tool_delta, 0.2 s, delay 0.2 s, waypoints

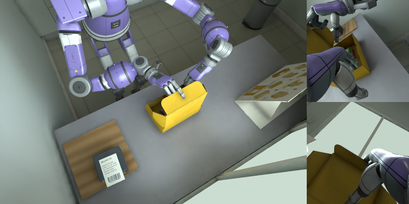R 121 751 368, 57 51 -65, 33 -86 -38, 72, tips 15 -12 123, 16 106 123, 6 43 74, -10 41 66. L 222 846 509, 3 100 2, 80 -3 60, 62, tips 15 -8 124, 21 -85 126, 4 -86 125, -13 -86 122. Base. Camera 935, 2 91 42, 100 -3 0

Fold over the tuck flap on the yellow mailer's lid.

R494488499522500499488t500500501i500488503m500501501r500500500 L500500512496500498506t501500500i500493499m499497500r500501500 B500500500
